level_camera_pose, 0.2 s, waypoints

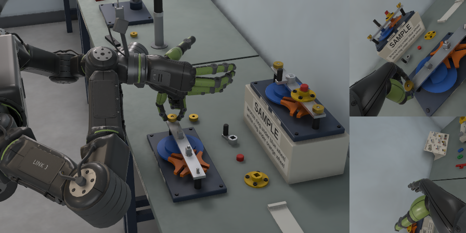R 66 544 1072, 75 -4 66, 65 21 -73, 96, tips 15 -12 123, 21 106 124, 4 106 125, -13 107 122, -28 104 102. L -17 944 1455, 0 100 0, -100 0 -1, 14, tips 15 -26 124, 15 -65 125, 7 -45 70, -10 -41 62, -22 -41 56. Base. Camera 1027, -1 54 84, 100 1 0
R517636518575496566565521427096t500500500i500500500m500500500r500500500l500500500 L496736614500600500400500499014t500500500i500500500m500500500r500500500l500500500 B500500500

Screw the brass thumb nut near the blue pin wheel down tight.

R516636518575496566565521427096 L496736614500600500400500499000t496485497i505514496r500500499
